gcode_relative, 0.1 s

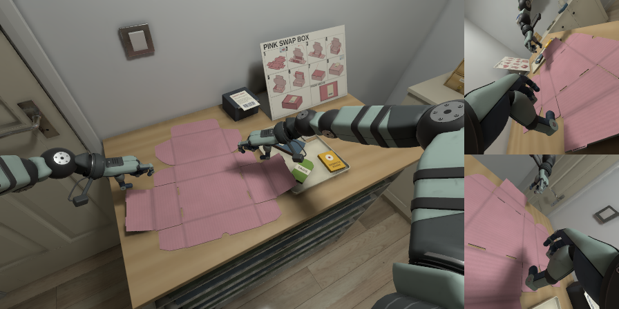R 568 -195 92, 9 23 -97, 41 88 25, 32, tips 12 9 91, 13 70 91, 5 37 62, -8 34 55. L 556 139 92, 5 -25 -97, -23 94 -25, 31, tips 13 -9 91, 13 -69 91, 5 -37 62, -8 -34 55. Base. Head -14 49. Camera 132 -20 635, 64 -16 -75, -25 -97 0

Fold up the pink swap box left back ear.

T1 G91 G1 X13.3 Y-4.4 Z-4.5 A-1.4 B0.6 C-3.5 S31.6
T2 G91 G1 X9.2 Y-7.7 Z-7.1 A1.5 B0.4 C0.3 S31.2
